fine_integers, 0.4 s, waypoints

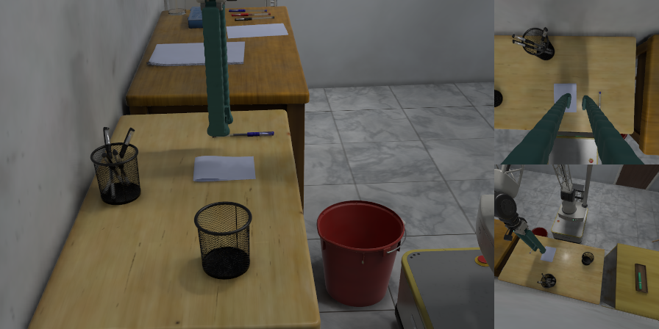R 818 -38 95, 1 2 -100, -10 -100 -2, 40. Camera 747 1147 637, 1 -87 -49, -100 1 -4
81769,-3808,9450,-31132,1491,-65,4000

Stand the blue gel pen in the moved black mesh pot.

82964,-12236,5973,-31384,101,-8,4300
